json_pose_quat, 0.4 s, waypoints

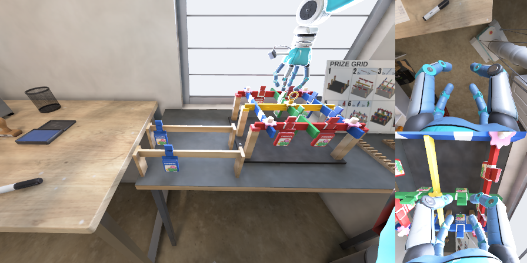R 416 -604 950, -1 -2 -100, 23 -97 1, 47, tips 0 -30 123, 30 0 123, 0 30 123, -30 0 124. L 366 283 1082, 0 0 -100, 6 -100 0, 48, tips 0 31 123, 31 0 123, 0 -31 123, -31 0 123. Base. Head -32 38. Camera 149 -46 1140, 67 -42 -62, -53 -85 0
{"right": {"position": [0.416, -0.604, 0.950], "rotation": [0.007, 0.993, 0.118, -0.007], "gripper": 0.047, "thumb": [0.000, -0.030, 0.123], "index": [0.030, 0.000, 0.123], "middle": [0.000, 0.030, 0.123], "ring": [-0.030, 0.000, 0.124]}, "left": {"position": [0.366, 0.283, 1.082], "rotation": [0.001, -1.000, -0.030, -0.001], "gripper": 0.048, "thumb": [0.000, 0.031, 0.123], "index": [0.031, 0.000, 0.123], "middle": [0.000, -0.031, 0.123], "ring": [-0.031, 0.000, 0.123]}, "base": [0.000, 0.000, 0.000], "head": [-0.557, 0.663]}

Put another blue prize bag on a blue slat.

{"right": {"position": [0.434, -0.547, 0.983], "rotation": [0.006, 1.000, 0.019, -0.007], "gripper": 0.048, "thumb": [0.000, -0.031, 0.123], "index": [0.031, 0.000, 0.123], "middle": [0.000, 0.031, 0.123], "ring": [-0.031, 0.000, 0.123]}, "left": {"index": [0.031, 0.000, 0.124]}}
